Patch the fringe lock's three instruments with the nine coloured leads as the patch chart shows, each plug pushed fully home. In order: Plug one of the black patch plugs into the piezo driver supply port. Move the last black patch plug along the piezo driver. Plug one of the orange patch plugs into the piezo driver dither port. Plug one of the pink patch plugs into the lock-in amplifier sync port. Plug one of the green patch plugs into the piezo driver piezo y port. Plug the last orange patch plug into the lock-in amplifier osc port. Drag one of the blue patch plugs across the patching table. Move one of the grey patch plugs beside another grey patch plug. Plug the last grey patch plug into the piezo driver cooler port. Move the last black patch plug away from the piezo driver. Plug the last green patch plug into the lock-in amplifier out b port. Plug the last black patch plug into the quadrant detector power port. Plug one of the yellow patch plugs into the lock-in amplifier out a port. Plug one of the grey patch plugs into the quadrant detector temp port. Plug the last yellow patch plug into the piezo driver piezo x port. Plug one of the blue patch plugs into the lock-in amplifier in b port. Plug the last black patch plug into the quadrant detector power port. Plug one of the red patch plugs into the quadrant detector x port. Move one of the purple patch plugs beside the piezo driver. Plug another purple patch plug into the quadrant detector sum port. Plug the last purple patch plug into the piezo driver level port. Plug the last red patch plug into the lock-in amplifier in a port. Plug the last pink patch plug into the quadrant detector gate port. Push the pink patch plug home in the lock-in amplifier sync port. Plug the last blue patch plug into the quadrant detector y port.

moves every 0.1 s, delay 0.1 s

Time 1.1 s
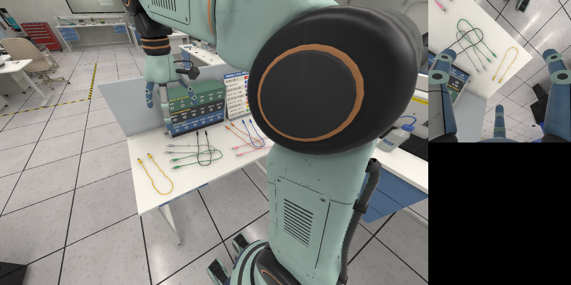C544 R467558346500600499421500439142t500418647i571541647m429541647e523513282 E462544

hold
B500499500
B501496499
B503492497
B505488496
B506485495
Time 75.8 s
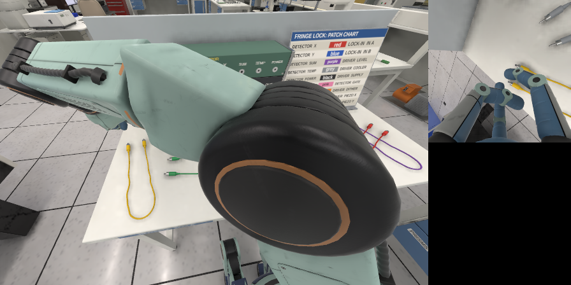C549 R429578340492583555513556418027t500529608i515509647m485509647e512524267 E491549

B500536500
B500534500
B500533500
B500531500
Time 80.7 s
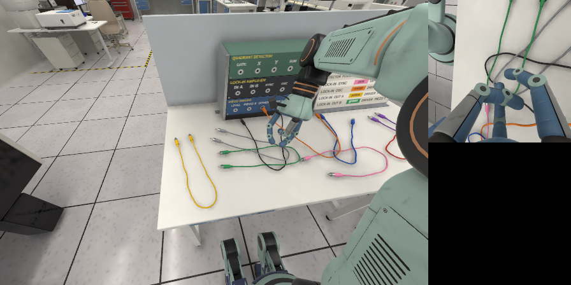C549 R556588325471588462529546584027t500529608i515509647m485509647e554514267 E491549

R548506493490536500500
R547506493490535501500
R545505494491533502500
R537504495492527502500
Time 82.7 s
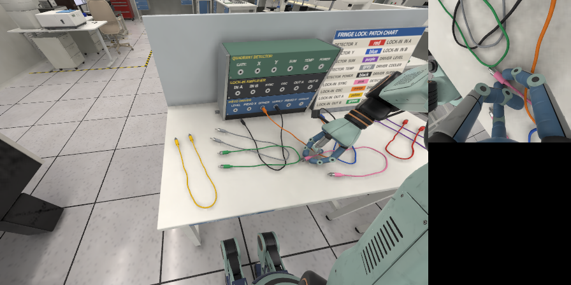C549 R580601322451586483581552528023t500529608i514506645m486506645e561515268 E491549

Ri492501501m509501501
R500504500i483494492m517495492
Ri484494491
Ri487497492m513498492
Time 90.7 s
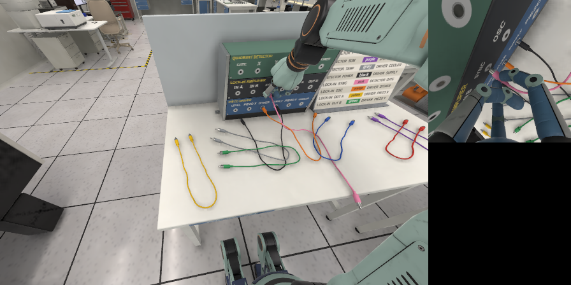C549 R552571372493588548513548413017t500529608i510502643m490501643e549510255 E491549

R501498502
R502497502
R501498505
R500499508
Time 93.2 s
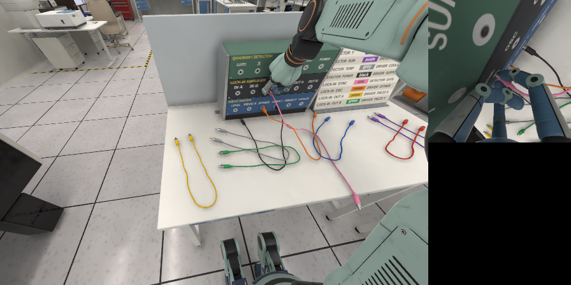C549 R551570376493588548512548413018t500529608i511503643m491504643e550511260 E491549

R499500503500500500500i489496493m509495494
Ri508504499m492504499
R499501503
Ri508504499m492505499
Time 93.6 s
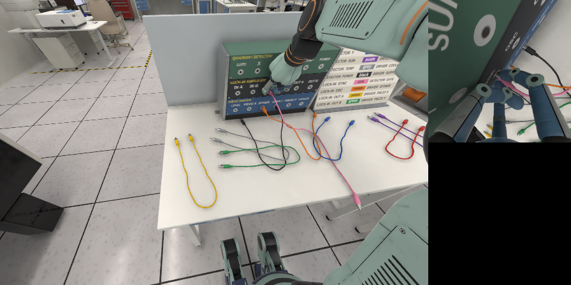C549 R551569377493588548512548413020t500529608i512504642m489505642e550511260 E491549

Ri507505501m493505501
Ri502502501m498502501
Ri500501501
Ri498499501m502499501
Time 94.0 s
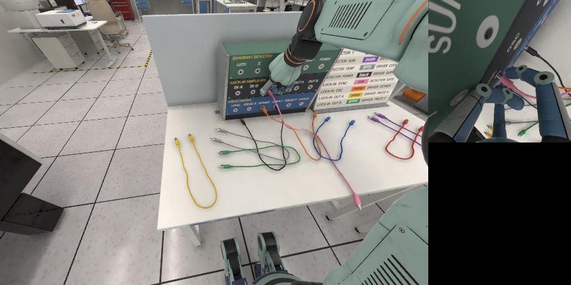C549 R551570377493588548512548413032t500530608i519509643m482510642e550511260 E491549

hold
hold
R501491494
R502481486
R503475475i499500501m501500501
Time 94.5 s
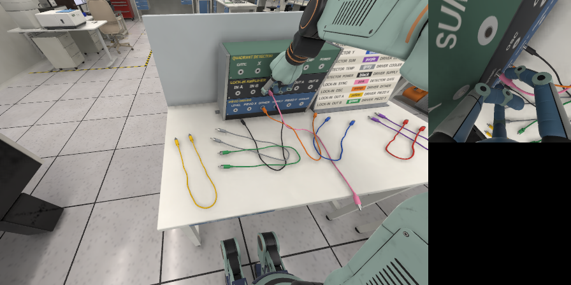C549 R552566374493588548512548413029t500529608i518508643m483509643e549510257 E491549

R505475467i498501502m501500502
R505479467i498501503m501500503
R504488473
R502495485i498500501
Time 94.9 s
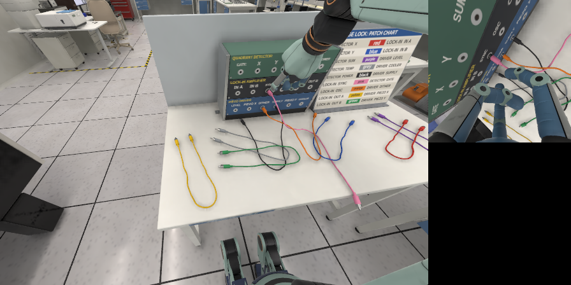C549 R554557360493587548512549413028t500529608i516509646m484509646e548508244 E491549

R501498495
hold
hold
hold
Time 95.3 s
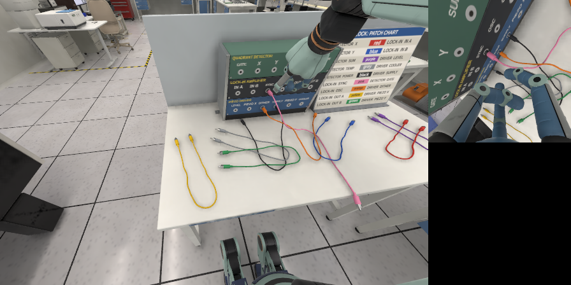C549 R554557359493588548512548413027t500529608i515509646m484509646e548507243 E491549

B500504500
B500511500
B500519500
B500526500
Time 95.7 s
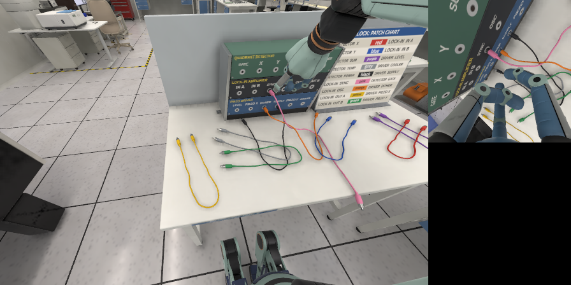C549 R554557359493588548512548413027t500529608i515509646m484509646e548508243 E491549

B500530500
B500531500
B500530500
B500528500
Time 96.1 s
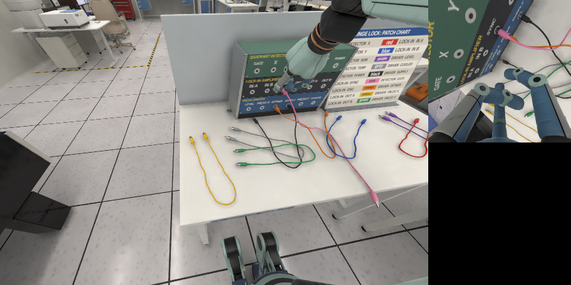C549 R554557359493588548512548413027t500529608i515509646m484509646e548508243 E491549

B500523500
B500516500
B500508500
hold
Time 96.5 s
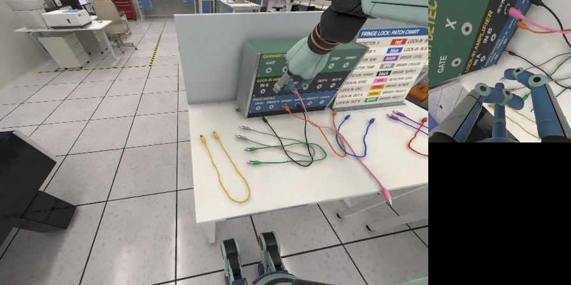C549 R554557359493588548512548413027t500529608i515509646m484509646e548507243 E491549

hold
hold
hold
hold
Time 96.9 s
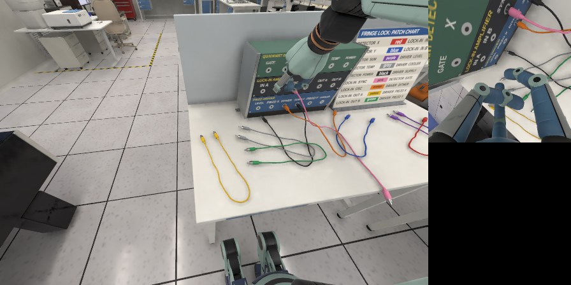C549 R554557359493588548512548413027t500529608i515509646m484509646e548507243 E491549

hold
R500501499500499500500
R498504493498492499500
R496509486495484497500
R494515478494474496500
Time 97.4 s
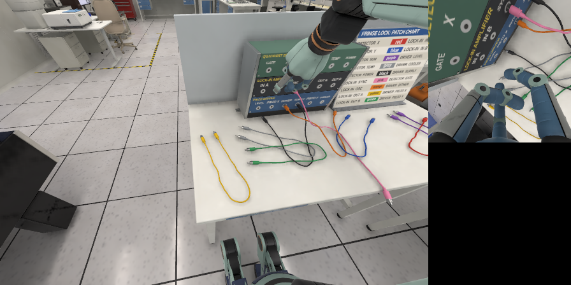C549 R553558357490589545520546414027t500529608i515509646m484509646e548507243 E491549

R493519474493467498500
R492522472494463500500
R491525474495462502500
R490528476496462506500
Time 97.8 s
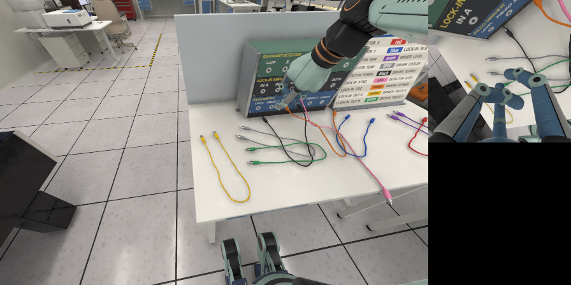C549 R549567346474592529561539431027t500529608i515509646m484509646e547507243 E491549

R491530479497462510500
R492532482499463513500
R493534484501465516500
R495534486504468520500
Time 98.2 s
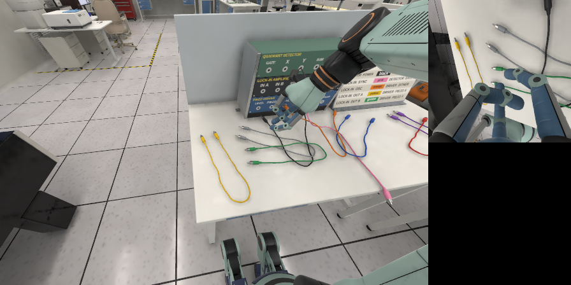C549 R545580336450587506582549471027t500529608i515509646m484509646e549509253 E491549

R497531488506472522500
R498525491507479520500
R498518494506486516500
R498510496504492509500
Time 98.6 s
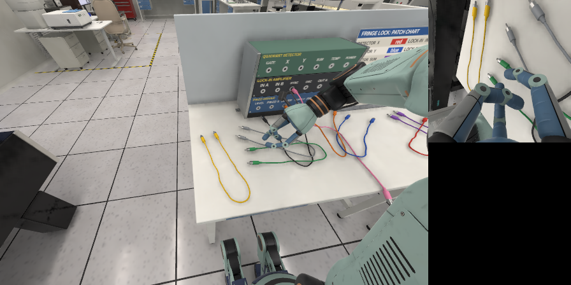C549 R543591331428568490568573505027t500529608i515509646m484509646e555513265 E491549

hold
hold
R501500500500500500500
hold
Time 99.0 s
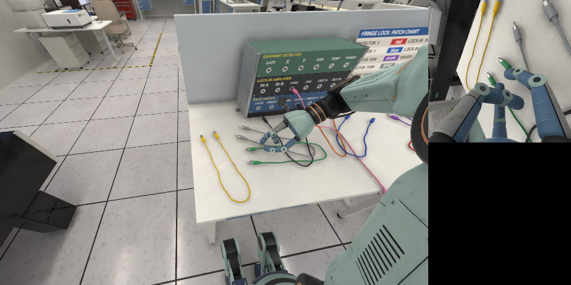C549 R542593330425565489564576510027t500529608i515509646m484509646e556514267 E491549

R499501501500500499500
R491504501500500491500
R484508502500500483500
R480511501503501480500
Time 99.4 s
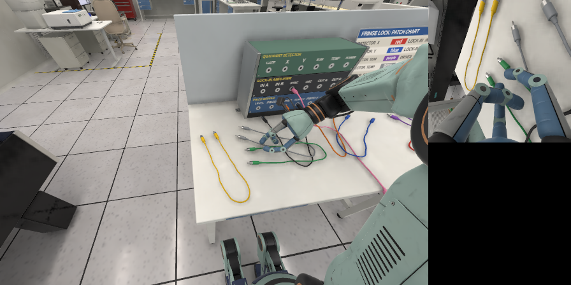C549 R540594330431571488570570510027t500529608i515509646m484509646e553513263 E491549

R481515501504501481500
R487516500503501488500
R495514501
R499508501501500499500m501500501
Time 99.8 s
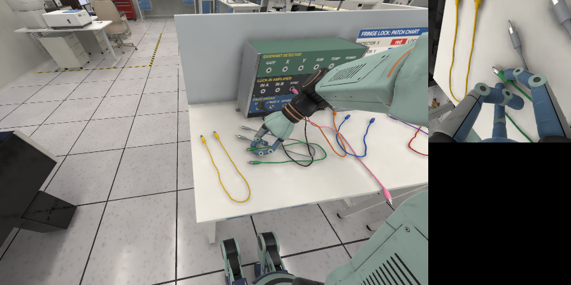C549 R534601331448585492584553512025t500529608i514507645m485507645e550511259 E491549

R499505500i502505503m500504503
Ri503509505m501508504
Ri503512505m500512504
Ri504515505m499516504
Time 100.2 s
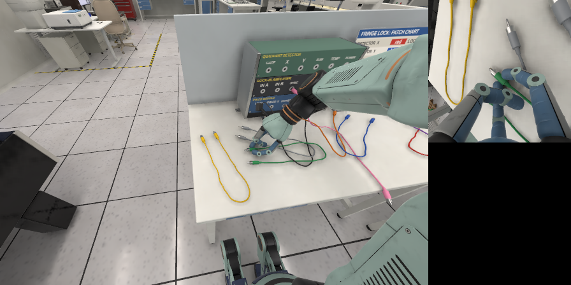C549 R534601331448585493584552512022t500529608i513505645m487504645e550511259 E491549

Ri506519505m496520504
Ri507521504m494521504
hold
Ri495497500m505498500
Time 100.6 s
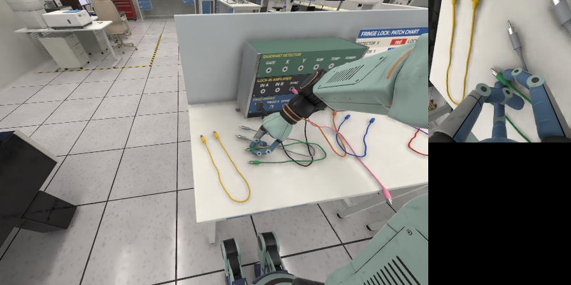C549 R534600331448585493584553512024t500529608i513508646m487508646e550511258 E491549

Ri484490490m516490490
hold
Ri487495492m514495492
Ri487499494m513499494
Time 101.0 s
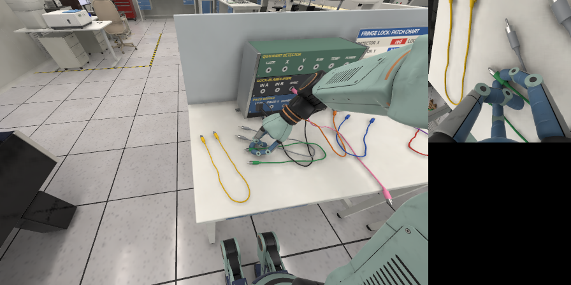C549 R534602331448585493584552512019t500529608i511501643m489500644e550511259 E491549

Ri487499494m513499494
Ri487498493m513498493
Ri487497493m514497493
Rm514497492
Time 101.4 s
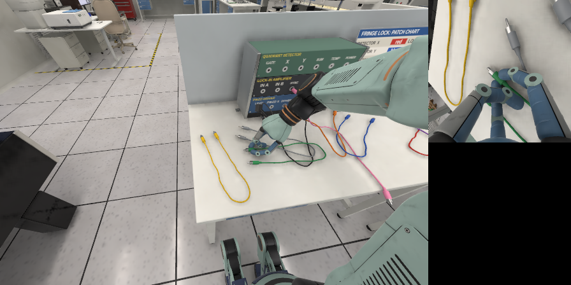C549 R534602331448585493584552512019t500529608i511500643m489499643e550511259 E491549

Ri487496493m514497492
hold
hold
hold
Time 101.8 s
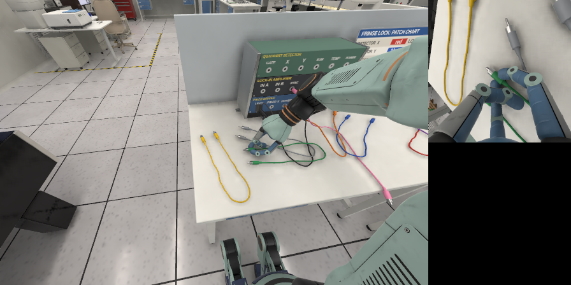C549 R534602331448585492584552512019t500529608i512499643m489498642e550511259 E491549

hold
Ri481498490m519499490
Ri480500489m520500489
hold
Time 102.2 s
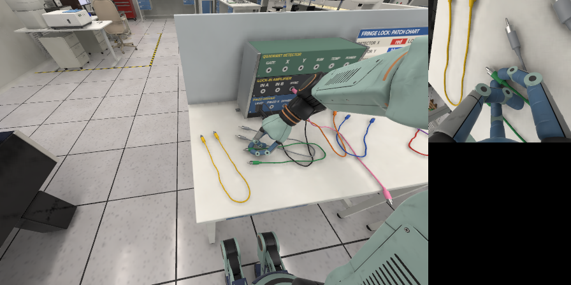C549 R534602331448585492584553512018t500529608i512499643m490497642e550511259 E491549

Ri480499489
Rm518501490
hold
Ri480497488m518502491
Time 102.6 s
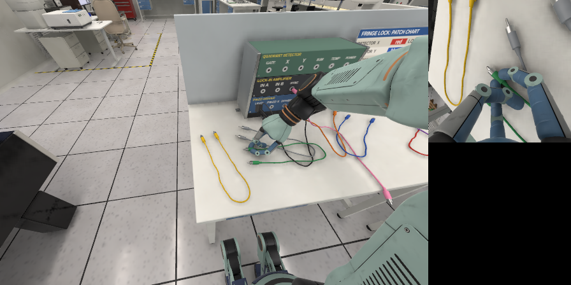C549 R534602331448585492584553512018t500529608i512500643m491497641e550511259 E491549

hold
hold
hold
R500498500
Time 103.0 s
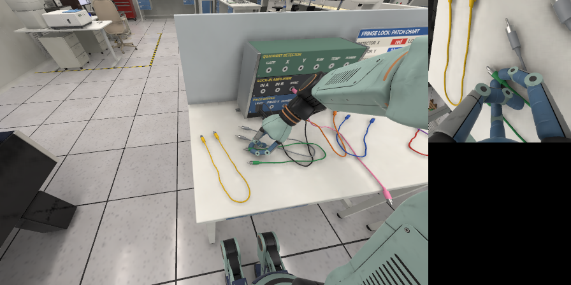C549 R534602331448585492584553512018t500529608i512500643m491497641e550511259 E491549

R500495500
R500493500
R501492500
R501489500
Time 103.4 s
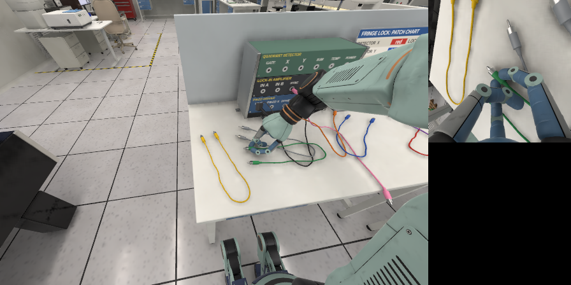C549 R534600331448585492584553512018t500529608i512500643m491497641e550511258 E491549

R502484501500502500500
R506470503499506499500
R513457506499511498500
R521451508499517497500
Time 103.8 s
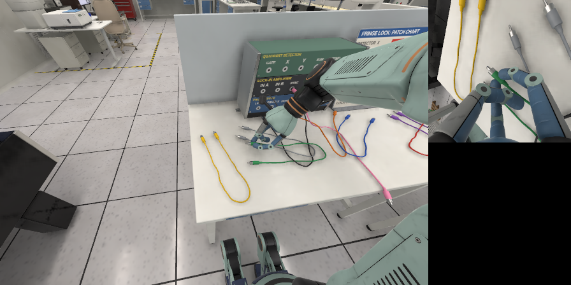C549 R536589332449586495585552506018t500529608i512500643m491497641e549509253 E491549

R527453511499522497500
R531455514499525497500
R534460515499526497500
R541469518499527497500
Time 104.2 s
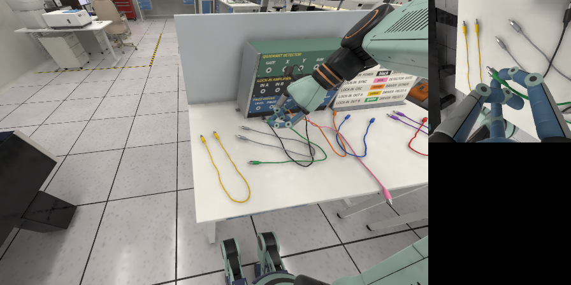C549 R548569338454588511585548477018t500529608i512500643m491497641e548509249 E491549

R546481520500527498500
R550491523501527498500
R551498524501526499500
R551503523501525500500
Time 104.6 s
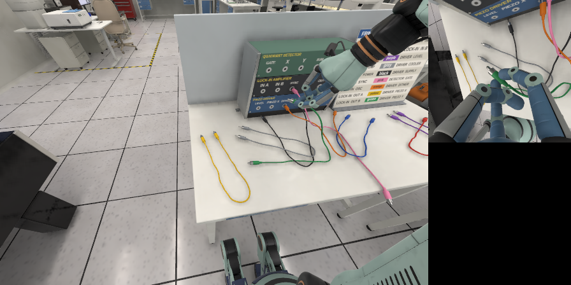C549 R569562347464589527570545445018t500529608i512500643m491497641e551510255 E491549

R551507523502526500500
R549515522502527500500
R546524521503527500500
R541533521504526500500
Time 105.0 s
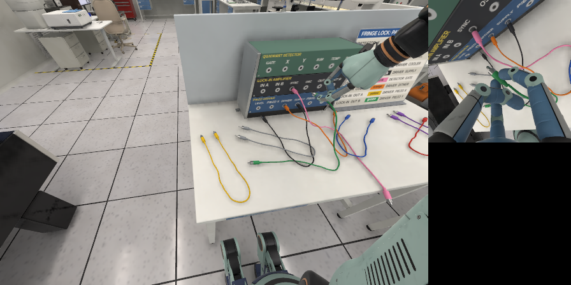C549 R591566357476588541543547423018t500529608i512500643m491497641e556512261 E491549

R536539520504524500500
R528542523503520501500
R517540526503514501500
R507532524502507500500
